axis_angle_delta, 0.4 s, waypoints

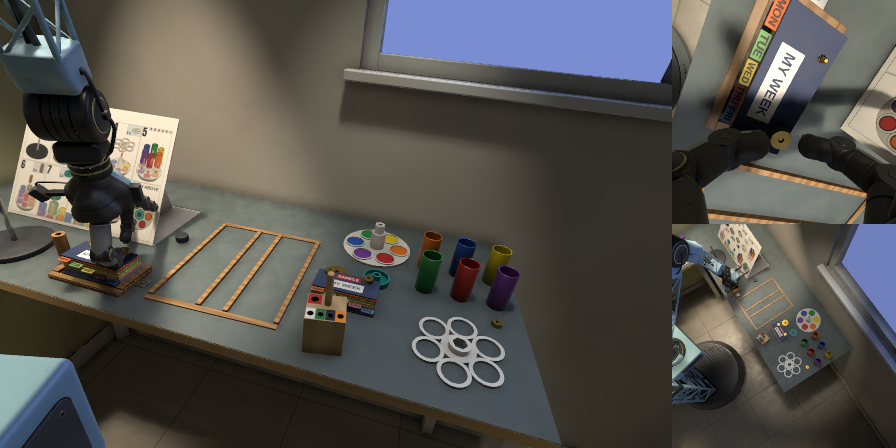R 628 155 860, 19 3 -98, 96 18 19, 24, tips 0 -25 158, 30 124 157, 0 23 160, -30 123 159. Camera 55 -239 1268, 88 -4 -48, 1 -100 9

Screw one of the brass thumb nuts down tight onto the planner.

position: -0.2 0.1 -0.3; rotation: -0.06 0.10 0.99 43.9; gripper: 2.5; thumb: 0.0 -0.1 0.0; index: 0.0 0.0 0.0; middle: 0.0 0.0 0.1; ring: 0.0 0.2 -0.2
